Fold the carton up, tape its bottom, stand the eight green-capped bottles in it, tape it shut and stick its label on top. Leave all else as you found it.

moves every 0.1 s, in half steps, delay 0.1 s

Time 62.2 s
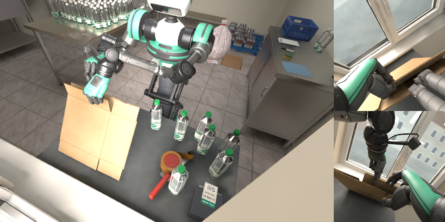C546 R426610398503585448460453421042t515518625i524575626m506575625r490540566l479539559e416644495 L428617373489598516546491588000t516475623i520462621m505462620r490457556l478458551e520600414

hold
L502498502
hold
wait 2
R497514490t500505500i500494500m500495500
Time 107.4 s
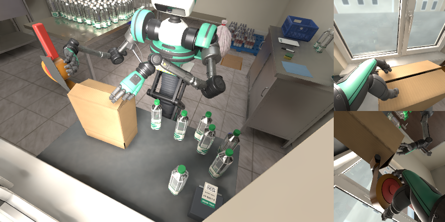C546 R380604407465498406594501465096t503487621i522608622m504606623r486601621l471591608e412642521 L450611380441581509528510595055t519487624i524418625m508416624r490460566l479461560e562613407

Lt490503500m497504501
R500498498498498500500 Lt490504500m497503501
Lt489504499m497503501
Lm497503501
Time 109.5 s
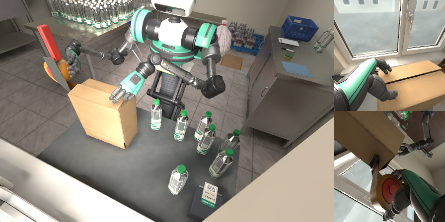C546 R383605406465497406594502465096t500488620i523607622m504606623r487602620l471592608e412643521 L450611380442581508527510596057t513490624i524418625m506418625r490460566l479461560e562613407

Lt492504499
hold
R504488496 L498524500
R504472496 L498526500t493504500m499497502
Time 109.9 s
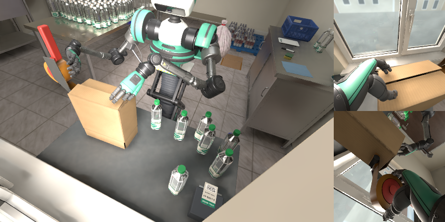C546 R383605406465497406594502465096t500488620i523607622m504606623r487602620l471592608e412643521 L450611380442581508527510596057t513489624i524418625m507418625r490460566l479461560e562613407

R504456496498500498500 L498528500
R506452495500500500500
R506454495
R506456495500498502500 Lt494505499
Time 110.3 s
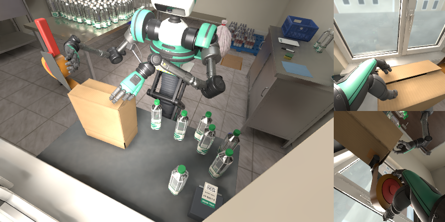C546 R383598406465497406594503465096t500488620i523607622m504606623r487602620l471592608e409640520 L450612380442581508527510596056t514489625i524418625m507418625r490460566l479461560e562614407

R506458495500498502500 Lm498497502
R511458493502498504500
R517466491502500504500 Lm498496502
R523476490501500506500
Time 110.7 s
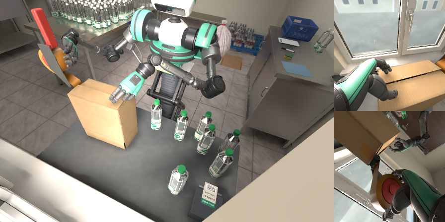C546 R384590405466497406594506466096t501488621i522608622m504606623r487602620l471592608e405636518 L450612380442581508528510596056t515489625i524418625m507418626r490460566l479461560e562614407

R527490488501500506500
R525500488501500508500 Lm497496501
R519512490501500506500 Lt494506499
R509518493
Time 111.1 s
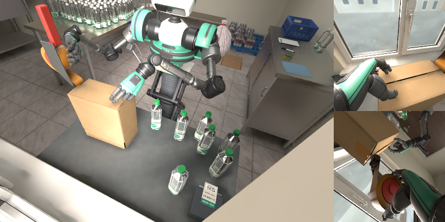C546 R390587403466497406593511466096t501488621i522608622m504607623r486602620l471591608e404634517 L450612380442581509528510596056t515489624i524418625m507418626r490460566l479461560e562614407

R502516494 Lm497495501
hold
hold
hold
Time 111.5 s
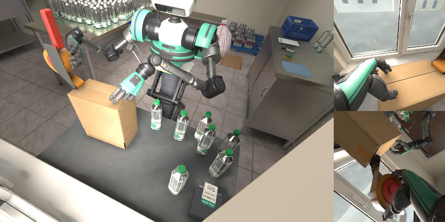C546 R391589403466497406593512466096t501488621i522608622m504606623r486602620l471591608e405635518 L450612380442581509528509596057t515489624i524418625m506417626r490460566l479461560e562614407

R527498488505500510500 Lm499496500
R556496477508500521500
R577494470510500527500 Lm499497500
R579494468510500527500 Lt493507500
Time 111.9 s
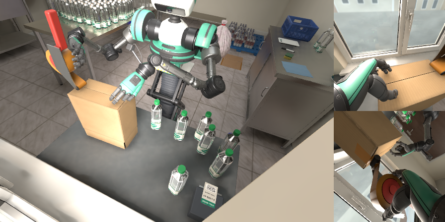C546 R398589400466497406592521466096t502488621i521608622m503606623r486602621l470591608e402632517 L450612380442581509528509596057t516489624i524418625m506416625r490460566l479461560e562614407

R581494469512498529500 Lt492507500
R581496469512498529500
R581498469512500527500 Lm500499500
R581500467510500527500 L500516498
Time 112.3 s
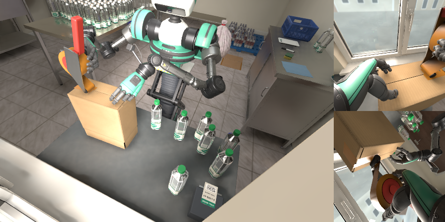C546 R412587396467497406587538468096t501488621i521608622m503606623r486602621l470591608e400628512 L450612380442581510528509596058t516489624i524418625m506415625r490460566l479461560e562614407

R581500467510500527500 L511490493
R581502467512498527500 L527462484t491507499m500500501e517476491
R583504469512498525500 L555454464m500501500e541474491
R585504471512498525500 L579464448t503497500m500502500e560482499
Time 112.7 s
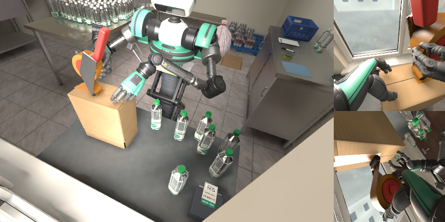C546 R429586389467497406576558471096t500488620i521607622m503606623r486602620l470592608e400622495 L453608378443581510528508596064t508495624i524418625m506415626r490460566l479461560e566610406

R585506471510500525500 L592482435498500500500t507494500e572492506
R585506469510500525500 L592486431498502500500t507494501
R583508469510500527500 L590492431494506500500
R581510471512500527500 L590488431492510499500
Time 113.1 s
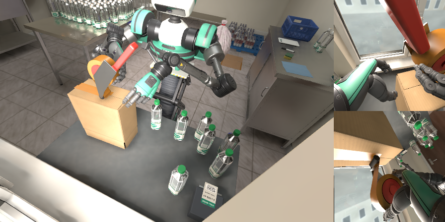C546 R444586384467497406566571475096t499488620i522607622m503606623r486602620l470592608e404619484 L469605367443582509528509596059t514491624i524418625m506416625r490460566l479461560e576609407

R581510471512500527500 L590486431488512499500
R583512471512498527500 L590486431484516501500
R583512471512498529500e556472434 L588486431480518500500
R581514473512500529500 L588486429480520498500
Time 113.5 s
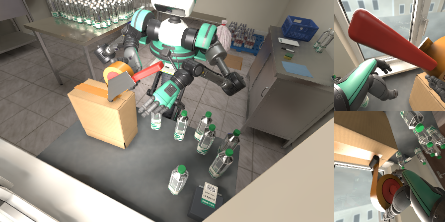C546 R460588378468498405550585481096t499488620i522607622m504606623r486602620l471592608e412612469 L487602353444582507536516592057t515489625i524418625m506417625r490460566l479461560e588608410

R581516473510500529500 L588486429480520498500
R576516474510500527500 L588484429478520498500
R566514477508498523500 L588486431478520500500
R554514482508498519500 L586486433478520498500e502486498
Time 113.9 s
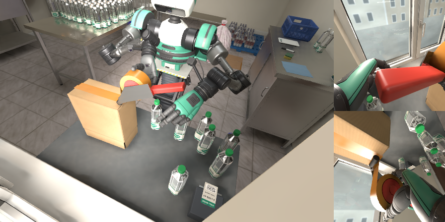C546 R475591372468498405529595488096t499488620i522607622m504607623r486602620l471592608e425606458 L504599339445584503548528583057t515489625i524418625m506417625r490460566l479461560e594606412

R543512486507500517500 L575488442482516499500
R539508487505500514500 L560486453484514499500
R525504494503500508500 L536494475
R510498499
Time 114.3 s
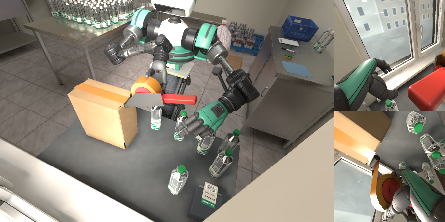C546 R485594369468499405516598493096t500488621i522608621m504607623r486602620l471592608e434601452 L520597326446584499558538572057t515489625i524418625m506417625r490460566l479461560e593604411

L500500502
hold
hold
hold
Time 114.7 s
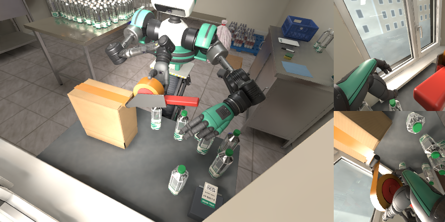C546 R486594368469499405515599494096t500488621i522608621m504607623r486602620l470592608e435601452 L522597325446584499559539571057t515489625i524418625m506417625r490460566l479461560e592603411

hold
R500498504
hold
R500496504
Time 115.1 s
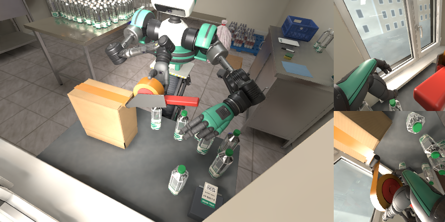C546 R486594368469499405515599494096t500488621i522608621m504607623r486602620l470592608e435601452 L522597325446584499559539571057t515489625i524418625m506417625r490460566l479461560e592603411

hold
hold
hold
R504508500500500504500
R506518500501500508500
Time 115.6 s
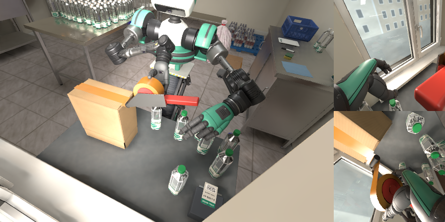C546 R486594369469499405515599494096t500488621i522608621m504607623r486602620l470592608e435601452 L522597325446584499559539571057t515489625i524418625m506417625r490460566l479461560e592603411

R508524499503500510500
R506522499503500510500 L500498500
R496516502503500508500
R485510507501500506500
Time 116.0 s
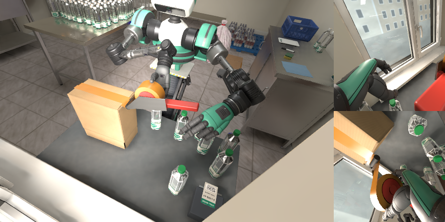C546 R488599368469499405508600496096t500488621i522608621m504607623r486602620l470592608e436601451 L522597325446584499559539571057t515489625i524418625m506417625r490460566l479461560e592603411

R481508508502500504500
R483510509502500504500
R490514505502500504500
R496520502502500504500
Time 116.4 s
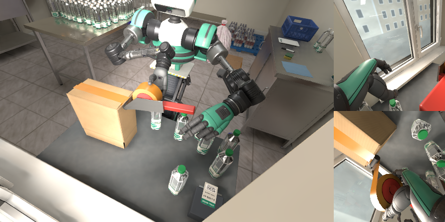C546 R485601369469499405505600498096t500488621i522608621m503607623r486602620l470592608e434602452 L521597325446584499559539571057t515489625i524418625m506417625r490460566l479461560e592603411

R500524500
R502526500500500504500
R502526502500500504500
R502524502
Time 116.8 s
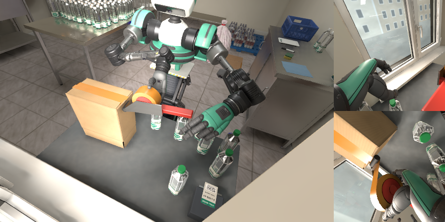C546 R484606369469499405501600498096t500488621i522608621m503607623r486602620l470592608e433604453 L521597325446584499559539571057t515489625i524418625m506417625r490460566l479461560e592603411

R500514502502500500500
R500504500
R500498500500500500500
hold
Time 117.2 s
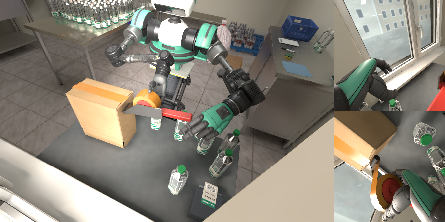C546 R485609369469500405501600499096t500488621i522608621m503607623r486602620l470592608e433605453 L521597325446584499559539571057t515489625i524418625m506417625r490460566l479461560e592603411

hold
R502488502 L480476518507504493500
R504478500498500498500 L457450539515510485500
R502472500498500496500 L433424557524514480500
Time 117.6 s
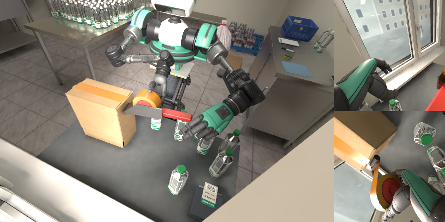C546 R485609369469499405501600499096t500488621i522608621m503607623r486602620l470592608e433605453 L521596326447585501560537571057t515489625i524418625m506417625r490460566l479461560e592602410

R500474502498500496500 L422418564528516476500
R498476504498500496500 L416416571528518472500
R498476504498500496500 L413424577526520472500
R496476502498500496500 L409444585520520476500
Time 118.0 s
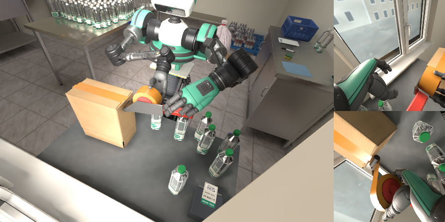C546 R485604369469499405503600498096t500488621i522608621m503607623r486602620l470592608e434603453 L507581339462590521571514569057t515489625i524418625m506417625r490460566l479461560e578589404

R498476502496500496500 L404464590516520477500e428450496
L402488594512522481500
R500490502 L402504594507522483500
L402532588505522484500
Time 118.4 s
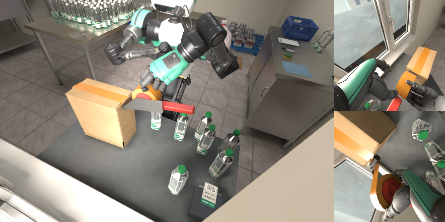C546 R484600369469499405505600497096t500488621i522608621m503607623r486602620l470592608e433602453 L489573357481591536581494558057t515489625i524417625m506417625r490460566l479461560e563578403

L403552576505522484500
L407578561505520484500
L414592547505520484500
L418602539503518486500
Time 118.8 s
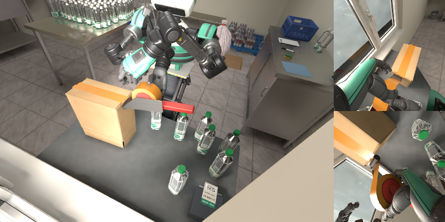C546 R484600370469499405505600497096t500488621i522608621m503607623r486602620l470592608e433602453 L470582372497591541587482545057t515489625i524417625m506417625r490460566l479461560e550581403

L427600536503518488500
L448586526501512492500e465526509
L471572514500506494500e486522505
L490558505
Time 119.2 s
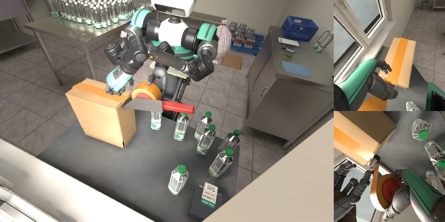C546 R484600369469499405505600497096t500488621i522608621m503607623r486602620l470592608e433602453 L456604380511590542590473534057t515489625i524417625m506417625r490460566l479461560e539588406

L500548504
L502528500
R500498502 L502514500500500500500
R494498503 Lm500497502
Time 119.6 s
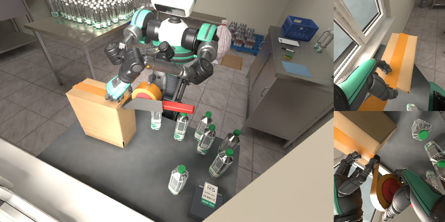C546 R484600370469499405505600497096t500488621i522608621m503607623r486602620l470592608e433602453 L455611380511590542590473534056t515489625i524417625m506419624r490460566l479461560e540591406

R488500503
R490498501 Lm500496502
Lm499495502
Lm499495503
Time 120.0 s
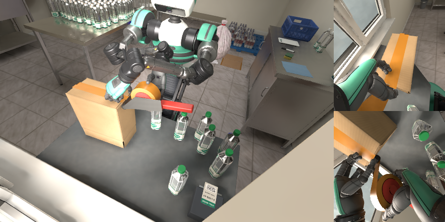C546 R483600370469499405506600497096t500488621i521608621m503607622r485602620l470592608e432602453 L455611380510590542591474534056t515489625i524417625m507419624r490460566l479461560e540591405

Lm498495503
Lm498495503
R498504502502500502500 Lm498494503
R498516500502500504500
R500526500503500506500 Lm498493503
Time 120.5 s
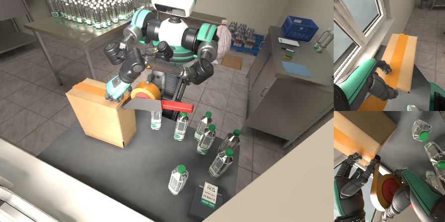C546 R484601370469499405505600497096t501488621i521608621m503607622r485602620l470592608e432603453 L455610380510590541591475534056t515489625i524417625m507419625r490460566l479461560e540591405

R498530498503500506500
R498530498503500506500 Lm498493502
R498532498501500506500 Lm498492502
R498524500
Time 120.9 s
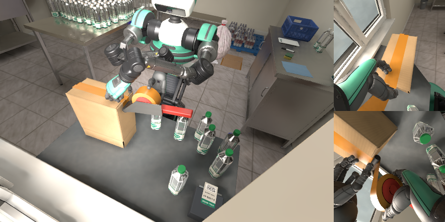C546 R484607370469499405502600498096t501488621i521608621m503607622r485602620l470592608e432604454 L455610380510590541591475534056t515489625i524417625m506419625r490460566l479461560e540591405

hold
R496502500
Lm498491502
hold
L502510500
L502494500m499491502
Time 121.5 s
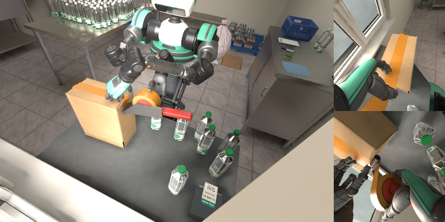C546 R484609370469499405501600498096t501488621i521608621m503607622r485602620l470592608e432605454 L455610380510590541591475534056t515489625i524417625m506418625r490460566l479461560e540591405

L502474498m499491502
L506454497502498498500
R502496500 L514434495500496502500m500502499
R525490494498500498500 L539416485498492506500m501506498
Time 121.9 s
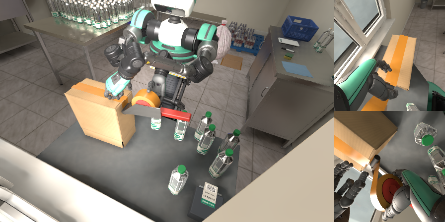C546 R483609370469499405501600499096t501488621i522608621m503607622r486602620l470592608e432605454 L455605379511590542590473534061t515489625i524417625m505409627r490460566l479461560e539589406

R549482486499500494500 L564404473497486510500m501507498
R568474480497500490500 L583396465497482514500
R576472476495500488500e556464477 L588398459497480516500
R578472474495500488500e554446476 L590410449497480518500
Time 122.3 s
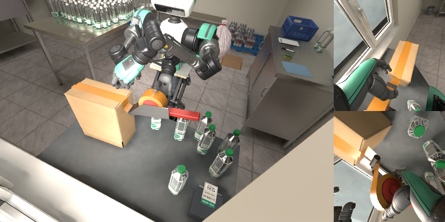C546 R493606366469499405506600497096t501488621i522608621m503607622r486602620l470592608e439603451 L468586374500591541588481544057t515489625i524418625m506417625r490460566l479461560e547583404

R574470476495500488500e552436480 L593430437497480516500
R564476479495498488500e545446486 L597456422497480516500
R554478482495498490500e539454491 L600476412495478516500
R531488491e522472496 L600500408491478517500
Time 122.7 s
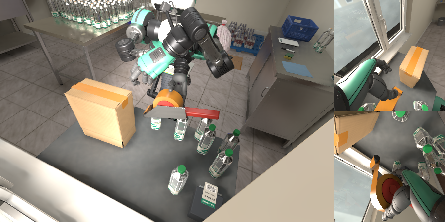C546 R508601361469499405514599494096t501488621i522608621m503607622r486602620l470592608e452590446 L488573358481591537581494558057t515489625i524417625m506417625r490460566l479461560e562579403

R512494497 L598518410486480519500
L593542415480480522500
L587562421476480524500e591568516
L584578429472482526500
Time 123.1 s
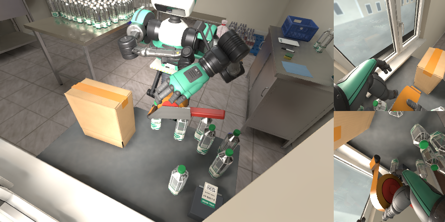C546 R510600361469499405515599494096t501488621i522608621m503607622r486602620l470592608e453589446 L504578341466591524573510567057t515489625i524417625m506417625r490460566l479461560e572584403

L582582435472482526500
L571576444474484524500
L558562455478488520500
L532536475487492511500
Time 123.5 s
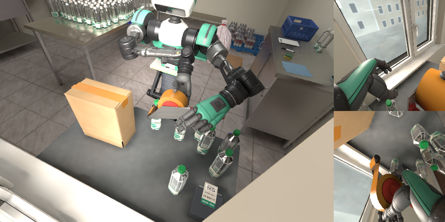C546 R510600361469499405515599494096t501488621i522608621m503607622r486602620l470592608e453589446 L520595326447585501560536571057t515489625i524417625m506417625r490460566l479461560e591602410

hold
hold
hold
hold
